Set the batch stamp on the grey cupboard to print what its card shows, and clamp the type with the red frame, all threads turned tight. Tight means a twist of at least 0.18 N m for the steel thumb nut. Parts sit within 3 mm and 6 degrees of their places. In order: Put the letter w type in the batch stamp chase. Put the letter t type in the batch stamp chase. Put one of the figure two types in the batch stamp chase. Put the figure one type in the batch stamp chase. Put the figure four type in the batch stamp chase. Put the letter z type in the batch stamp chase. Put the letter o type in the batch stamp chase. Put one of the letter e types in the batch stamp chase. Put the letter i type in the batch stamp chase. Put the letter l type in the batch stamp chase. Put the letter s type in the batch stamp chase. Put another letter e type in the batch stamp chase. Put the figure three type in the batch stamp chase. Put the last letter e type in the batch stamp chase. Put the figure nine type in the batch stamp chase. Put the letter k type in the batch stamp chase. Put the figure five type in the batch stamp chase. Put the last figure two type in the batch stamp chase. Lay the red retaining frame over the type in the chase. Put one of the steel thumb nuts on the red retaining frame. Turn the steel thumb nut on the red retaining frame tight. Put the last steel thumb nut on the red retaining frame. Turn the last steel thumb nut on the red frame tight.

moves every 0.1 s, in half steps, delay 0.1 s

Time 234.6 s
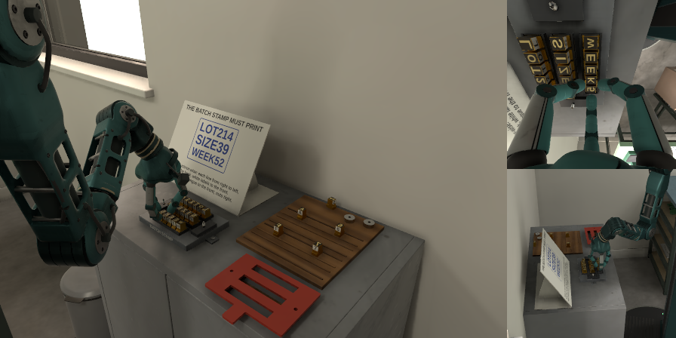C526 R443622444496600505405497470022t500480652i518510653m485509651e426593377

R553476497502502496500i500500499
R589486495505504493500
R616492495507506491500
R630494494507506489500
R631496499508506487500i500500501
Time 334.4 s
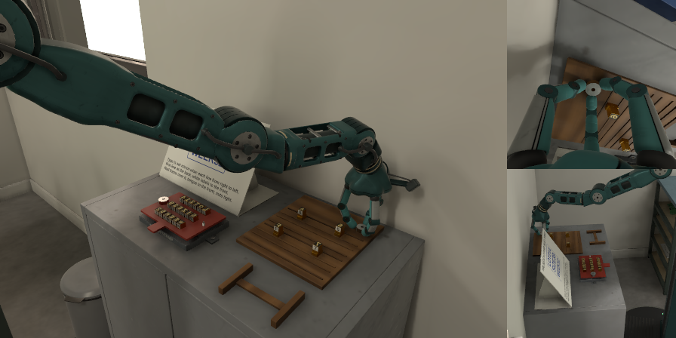C526 R560627435500600500421500438023t500482652i520512653m484509653e489558393

Rt500506498
hold
hold
R500496500i492496497
R500482500e498484500
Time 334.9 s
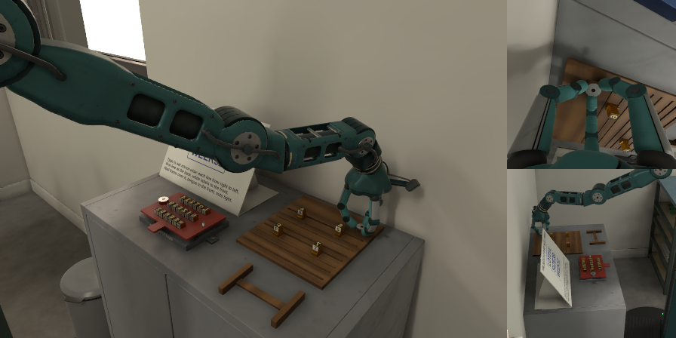C526 R560627435500600500421500438021t500484652i519511652m484509651e489558393

R500466500e498468500
R500454500e498460498
R498454498e498462498
R500462500e500458500
R500480500e502466500
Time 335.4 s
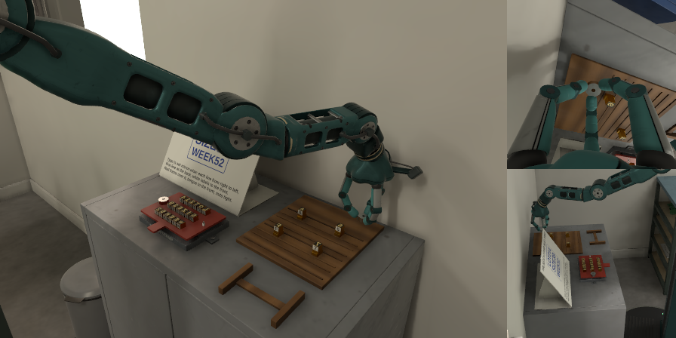C526 R560619435500600500421500438021t500484652i519511652m484509651e489551393

Re500484500
R500500500
Ri491497497m505498498
Ri491497497m505498498
Ri491497497m505498498
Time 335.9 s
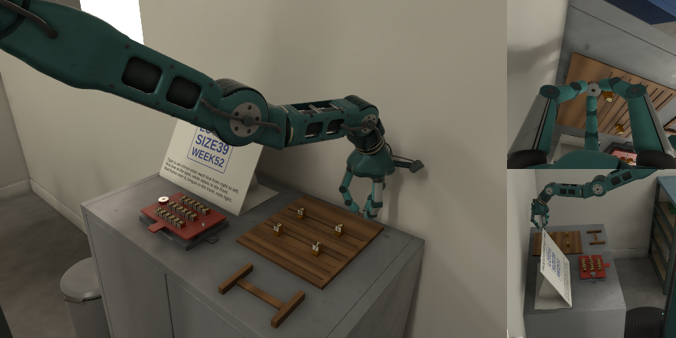C526 R560616435500600500421500438021t500484652i519511652m484509651e489547393

R482494500500496500500i491497497m505498498
R458488499500490500500i491497497m506498498
R424488498500482502500i491497497m505498498
R398488497501476504500t500507497i491497496m506498498
R379494497501468504500i491497496m506498498
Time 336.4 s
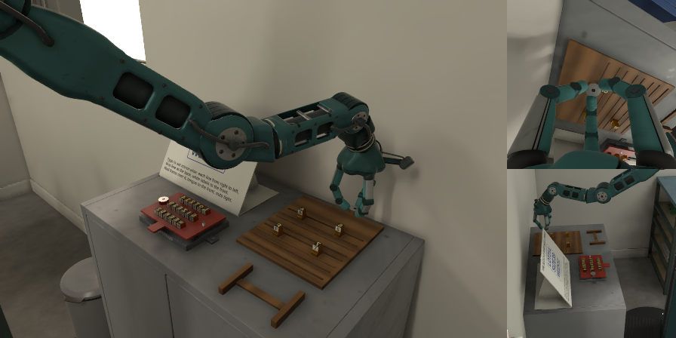C526 R552614435500600500426500433021t500484652i519511653m484509652e481557391

R369496497499462504500i491497496m506498498
R365500499499456504500i491498497m506498498
R363502499499452504500i491498497m506498498
R363502497499448504500i491498497m506498498
R361502498500446502500t500506497i491498496m506498497
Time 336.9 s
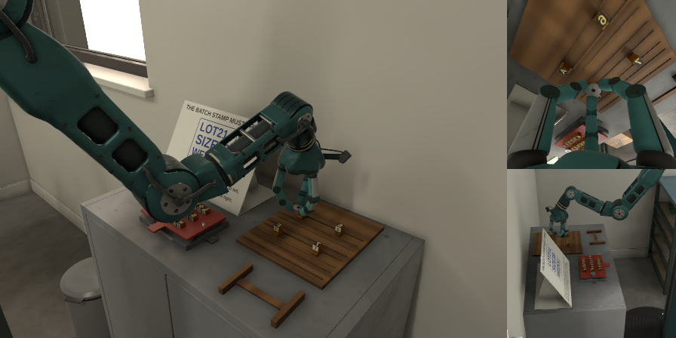C526 R522614435498600500449499414021t500484652i519511652m484509652e460576383

R361504498502446500500i491498496m506498497
R361508498502448500500i491498496m506498497
R369510497502452500500i491498497m506498498
R381512499500458498500i491498497m506498498
R407514498500468498500i491498497m506498498
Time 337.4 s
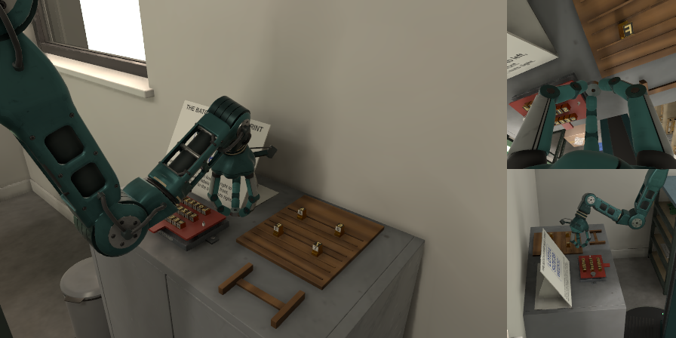C526 R486615434499600500493500400021t500484652i519511652m484509652e441585374

R439518500500480500500i491498497m506498498
R467516502502490502500i491498497m507498498
R488510500i490498497m507498497
R498504500i490498497m507498497
R500500500500500500500i490498497m507498497
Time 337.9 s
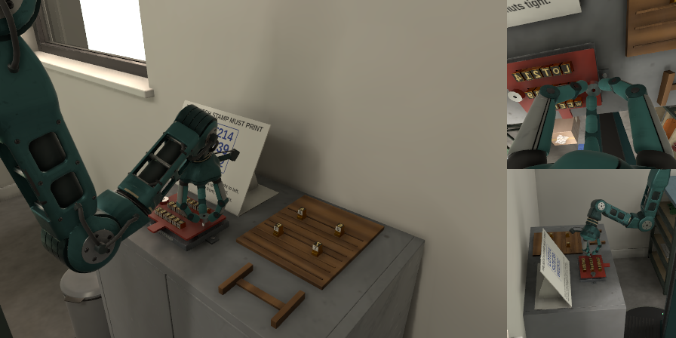C526 R468618433500600500514500401021t500484652i519511652m484509652e433586368

Ri490498497m506498498
Ri490498497m506498498
Ri490498496m506498497
Ri490498496m507498497
Ri490498496m507498497
